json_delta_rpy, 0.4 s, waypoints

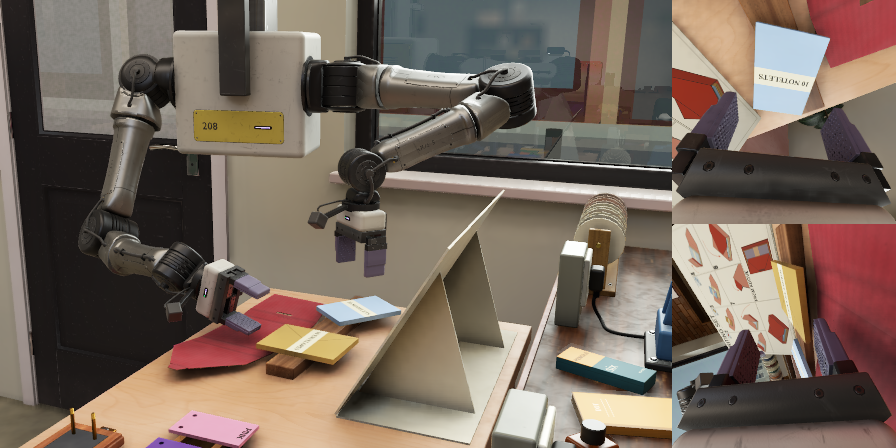R 502 158 884, 30 91 -28, -9 -26 -96, 62. L 363 320 939, 1 0 -100, -77 -63 -1, 94. Base. Camera 1654 518 1331, -95 -18 -24, -19 98 1

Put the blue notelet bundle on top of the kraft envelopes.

{"right": {"position": {"x": 17.8, "y": 51.3, "z": -17.3}, "rotation": {"roll": 0.0, "pitch": 0.1, "yaw": 3.3}}, "left": {"position": {"x": -1.2, "y": -0.2, "z": -0.3}, "rotation": {"roll": 0.0, "pitch": 0.1, "yaw": -0.1}}}
